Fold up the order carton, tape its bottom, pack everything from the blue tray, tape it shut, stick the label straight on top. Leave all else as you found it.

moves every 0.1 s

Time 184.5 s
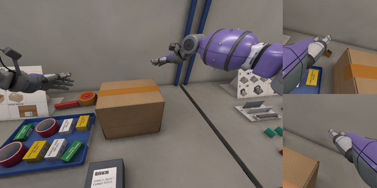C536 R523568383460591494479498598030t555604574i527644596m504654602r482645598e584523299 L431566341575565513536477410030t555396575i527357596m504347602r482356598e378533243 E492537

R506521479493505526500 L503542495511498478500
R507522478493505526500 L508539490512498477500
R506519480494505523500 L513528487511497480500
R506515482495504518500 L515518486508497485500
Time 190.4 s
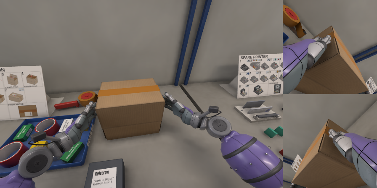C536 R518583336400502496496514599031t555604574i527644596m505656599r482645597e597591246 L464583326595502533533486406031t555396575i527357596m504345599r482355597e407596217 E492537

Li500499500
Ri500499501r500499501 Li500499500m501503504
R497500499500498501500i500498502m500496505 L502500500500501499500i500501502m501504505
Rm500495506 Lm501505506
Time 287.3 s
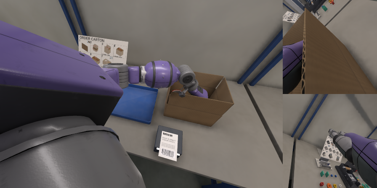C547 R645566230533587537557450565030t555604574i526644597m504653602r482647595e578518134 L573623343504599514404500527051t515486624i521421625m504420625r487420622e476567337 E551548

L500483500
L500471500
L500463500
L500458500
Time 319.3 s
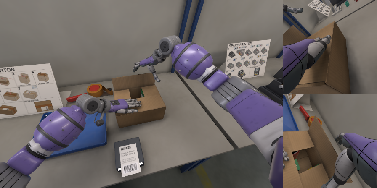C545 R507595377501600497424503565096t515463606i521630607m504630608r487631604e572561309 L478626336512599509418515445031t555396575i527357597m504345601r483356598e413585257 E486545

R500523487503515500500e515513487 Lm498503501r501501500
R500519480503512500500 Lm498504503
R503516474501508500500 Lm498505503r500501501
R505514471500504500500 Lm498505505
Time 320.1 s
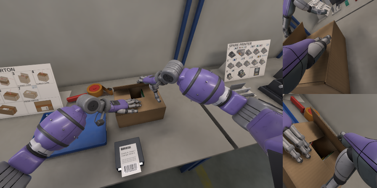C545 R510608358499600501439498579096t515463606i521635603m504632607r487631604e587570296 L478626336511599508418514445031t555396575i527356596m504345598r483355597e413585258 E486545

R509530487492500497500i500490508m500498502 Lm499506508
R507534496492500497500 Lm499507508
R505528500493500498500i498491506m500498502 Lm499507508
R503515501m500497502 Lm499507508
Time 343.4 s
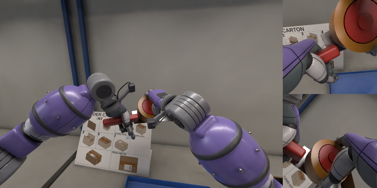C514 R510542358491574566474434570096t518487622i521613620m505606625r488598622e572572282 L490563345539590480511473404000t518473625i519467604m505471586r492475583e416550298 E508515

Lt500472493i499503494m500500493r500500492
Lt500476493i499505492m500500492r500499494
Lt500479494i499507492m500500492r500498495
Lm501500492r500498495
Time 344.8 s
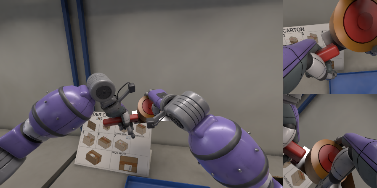C514 R510542358491574566474434571096t518487622i522612620m504606625r488598622e572572282 L490563345540590480512474404000t517466625i520464602m505465569r491469566e416550298 E508515

Lm500496496
hold
Lm500496496
Lm501497495
hold
Lm501497494
hold
R500500499t496526504i498473507m501479501r501496501
Rt498508502i499490504m501492501r500499500
Rt500500501i501500500m500501500r500501500
Rt500501500i501500499m500501499r500501500
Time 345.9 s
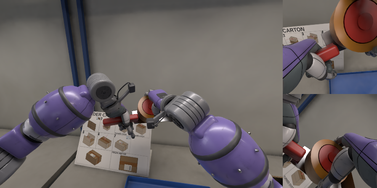C514 R510543358491574566474434571096t518483621i522615619m504608625r488600622e572572282 L490563345540590480512474404000t517466625i520463602m506463567r491469566e416550298 E508515

Rt500501501i500500499m500501499r500502500
R500500500t499500500i500501499m500502498r500503500
Rt499496499i500505497m500505497r500507499 L501499499500501500500
Rt498490494i500511493m500510494r500516493
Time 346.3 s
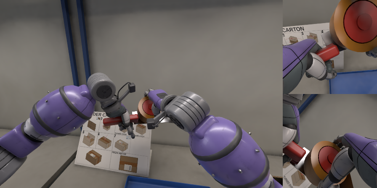C514 R510543358491574567474434570096t518479620i522618616m504612622r488606621e572572282 L490563345539590479511473405000t517465625i520463602m506463567r491469566e417550298 E508515

Rt499486490i499513490m500514491r500519490
Rt498486487m500511492r500512492
Rt496494494r500509494
Rt498501500i500501499
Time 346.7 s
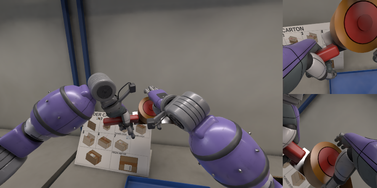C514 R510543358491574567474434570096t514466609i521629608m504624613r487623611e572572282 L490563345539590479511473404000t517465625i520463602m506463567r491469566e417550298 E508515

Rt500503503i500499501
Rt501503502i500497502
Ri500496503
Ri500496504
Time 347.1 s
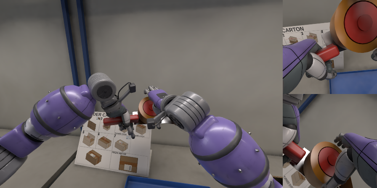C514 R510543358491574566474434570096t515469611i521626610m504625613r487625610e572572282 L490563345539590479511473404000t517465625i520463602m506463567r491469566e417550298 E508515

hold
hold
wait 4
R499499499
hold
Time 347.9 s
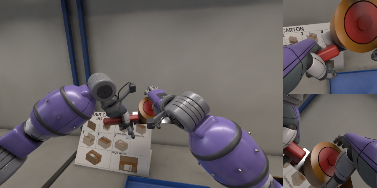C514 R510542358491574566474434570096t515469612i521624613m504625613r487625610e572572282 L490563345539590479511473404000t517465625i520463602m506463567r491469566e417550298 E508515

hold
hold
R501491492
R503482483
R504478479
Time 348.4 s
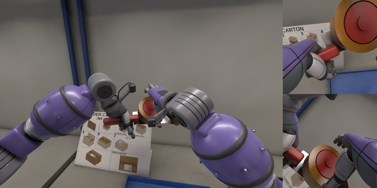C514 R510539355491574567474434570096t515469612i521624613m504625613r487625610e572570283 L490563345539590479511473404000t517465625i520463602m506463567r491469566e417550298 E508515

R506478480
R513480481
R523481480
R532481479
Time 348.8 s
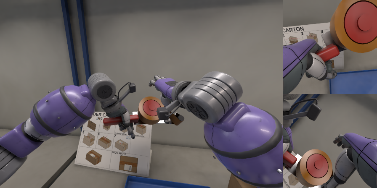C514 R516530346491574567474434570096t515469612i521624613m504625613r487625610e576566283 L490563345539590479511473404000t517465625i520463602m506463567r491469566e417550298 E508515

R538483480 L500498500
R541484480
R537486482
R523491489
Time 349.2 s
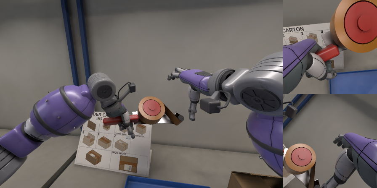C514 R532523338491574567474434570096t515469612i521624613m504625613r487625610e587563277 L490563345539590479511473404000t517465625i520463602m506463567r491469566e417550298 E508515

R508497496
R500500500
hold
Lm499496497r500497496
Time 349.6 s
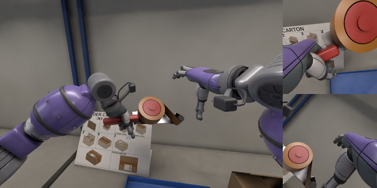C514 R535522337491574566474434570096t515469612i521624613m504625613r487625610e589563277 L490563345539590479511473404000t517465625i520463602m506463567r491469566e417550298 E508515

Lr500497495
Lr500498497
Lm500497496
Lm501497495
Lm502497494
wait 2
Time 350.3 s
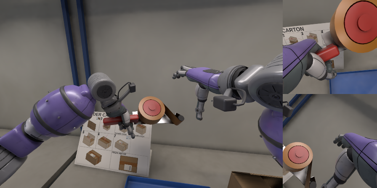C514 R535522337491574566474434570096t515469612i521624613m504625613r487625610e589563277 L490563345539590479511473404000t517465625i520463602m506463567r491467563e417550298 E508515

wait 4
L500498500
hold
hold
hold
Rt505503503i500501499
Rt533523508i502506496m500505500r500501499
Rt558554501i503510493m500514498r498507497
Rt558583481i505515488m500520495r497513493
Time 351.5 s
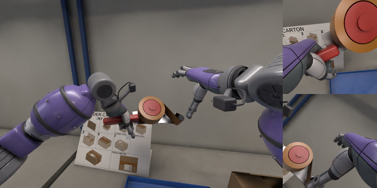C514 R535522337491574566474434570096t550493619i523630609m504632613r487627609e589563277 L490563345539590479511473404000t517465625i520463602m506463567r491467563e417550298 E508515

Rt525595462i504510492m501521490r496513492
Rt486582459i502507493r497512491
Rt476548475i501504496
Rt479520493m500501498
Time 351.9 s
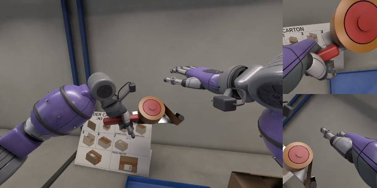C514 R535522337491574566474434570035t569598574i527642598m505653603r483644598e589563277 L490563345539590479511473404000t517465625i520463602m506463567r491467563e417550298 E508515

Rt487506501
Rt493503501 B500499500
Rt498501500 B500498500
L500498500 B499495499
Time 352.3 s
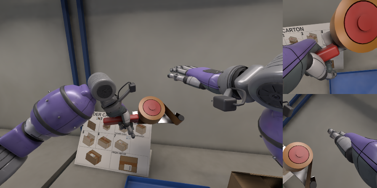C514 R535522337491574566474434570030t557603574i527643597m505653602r483645597e589563277 L490563345539590479511473404000t517465625i520463602m506463567r491467563e417550298 E508515

Rt499500500 B498493499
Rt500500499 B498490499
Rt498501500 B497488499
B497485498
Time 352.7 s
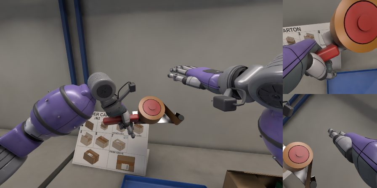C514 R535522337491574566474434570030t557603574i527643597m505653602r483645597e589563277 L490563345539590479511473404000t517465625i520463602m506463567r491467563e417550298 E508515

B496483498
B496481498
Rt501500500 B496479498
B495477497
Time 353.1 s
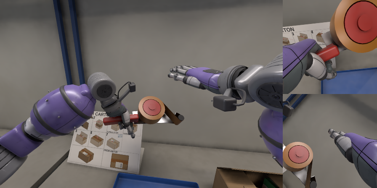C514 R535522337491574566474434570029t556604574i527643597m505653602r483645597e589563277 L490562345539590479511473404000t517465625i520463602m506463567r491467563e417550298 E508515

Rt499500500 B495475497
Rt497501500 B494472497
Rt496501500 B494471497
Rt499500500 B493470497
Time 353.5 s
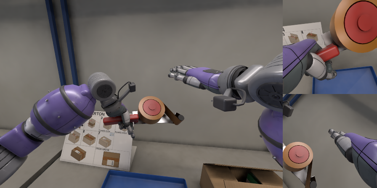C514 R535522337491574566474434570029t554605574i527643597m505653602r483645597e589563277 L490562345539590479511473404000t517465625i520463602m506463567r491467563e417550298 E508515

B493468497
Rt502499500 B493466496
Rt501500500 B493464496
B492463496
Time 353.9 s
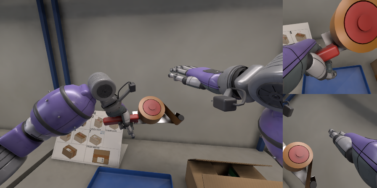C514 R535522337491574566474434570029t555604574i527643597m505653602r483645597e589563277 L490563345539590479511473404000t517465625i520463602m506463567r491467563e417550298 E508515

B492462496
B492462495
B492461495
B491461496
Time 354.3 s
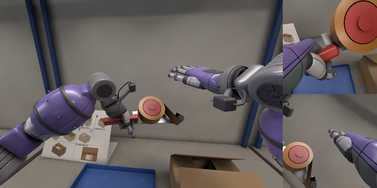C514 R535522337491574566474434570029t555604574i527643597m505653602r483645597e589563277 L490563345539590479511473404000t517465625i520463602m506463567r491467563e417550298 E508515

B491460496
B491460496
B492460495
B492460495
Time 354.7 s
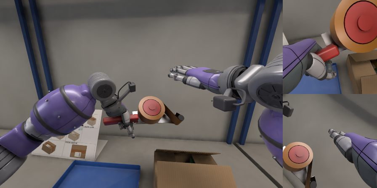C514 R535522337491574566474434570029t555604574i527643597m505653602r483645597e589563277 L490562345539590479511473404000t517465625i520463602m506463567r491467563e417550298 E508515

B492460496
B491460496
B491461496
B491461495
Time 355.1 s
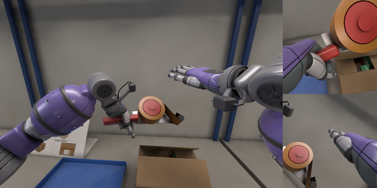C514 R535522337491574566474434570029t555604574i527643597m505653602r483645597e589563277 L490563345539590479511473404000t517465625i520463602m506463567r491467563e417550298 E508515

B492463496
B492463496
B492463496
B493465496
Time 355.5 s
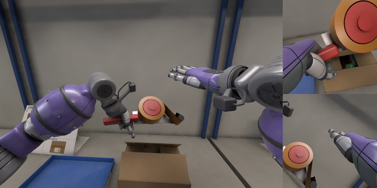C514 R535522337491574566474434570029t555604574i527643597m505653602r483645597e589563277 L490563345539590479511473404000t517465625i520463602m506463567r491467563e417550298 E508515

B493467496
B493468496
B494469497
B494472497
